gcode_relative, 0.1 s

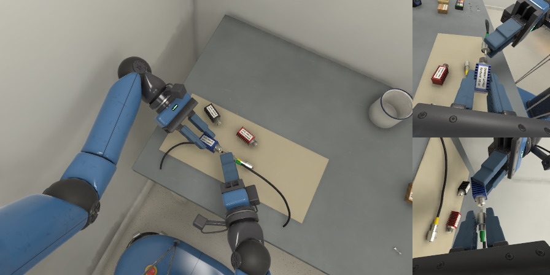R 458 44 120, 76 59 -28, 8 33 94, 19. L 484 120 104, -16 -89 -42, -98 17 0, 24. Base. Camera 268 3 871, 27 14 -95, 48 -88 0

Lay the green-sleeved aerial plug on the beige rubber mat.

T1 G91 G1 X0.0 Y0.0 Z0.0 A0.0 B0.0 C0.0 S0.1
T2 G91 G1 X0.0 Y0.0 Z0.0 A0.0 B0.0 C0.0 S0.0
